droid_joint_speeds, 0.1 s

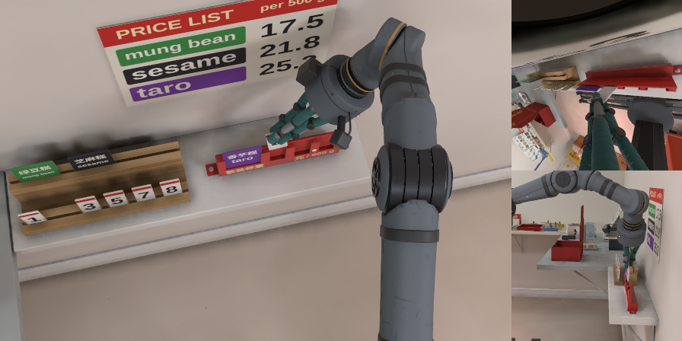R joints 0 20 62 52 7 93 -84, 701 -5 140, 6 57 -82, 43 -75 -50, 8. Torso joints 791. Base. Camera 247 193 1300, 33 -11 -94, -31 -95 1

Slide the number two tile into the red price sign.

[0.16, -0.04, 0.20, -0.09, 0.17, 0.13, -0.24, 1.00, 0.000, 0.000, 0.000, 0.00]
